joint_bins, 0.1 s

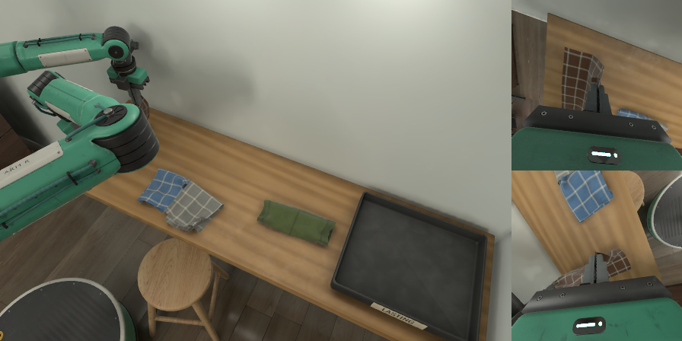R joints 96 22 -107 107 -104 84 8, 557 -70 165, 23 -18 -96, -95 17 -26, 2. L joints 77 2 -75 49 70 -92 61, 742 -8 144, 0 0 -100, 27 -96 0, 2. Torso joints 734. Base. Camera 234 -809 927, 50 33 -80, 55 -83 0

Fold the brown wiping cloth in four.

126 132 126 128 124 125 126 11 127 122 128 117 127 132 124 0 128 128 128 128
